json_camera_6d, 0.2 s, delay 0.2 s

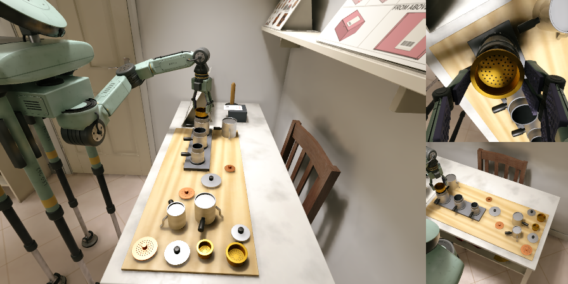R -58 -173 1079, -3 86 51, 88 26 -39, 70. Base. Camera 584, 3 -86 -52
{"arm": {"position": [-0.058, -0.173, 1.079], "rotation": [0.474, -0.441, 0.762, 0.880, 0.265, -0.394], "gripper": 0.070}, "base": [0.000, 0.000, 0.000]}

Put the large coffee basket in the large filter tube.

{"arm": {"position": [-0.057, -0.169, 1.081], "rotation": [0.475, -0.445, 0.759, 0.880, 0.265, -0.395], "gripper": 0.060}, "base": [0.000, 0.000, 0.000]}
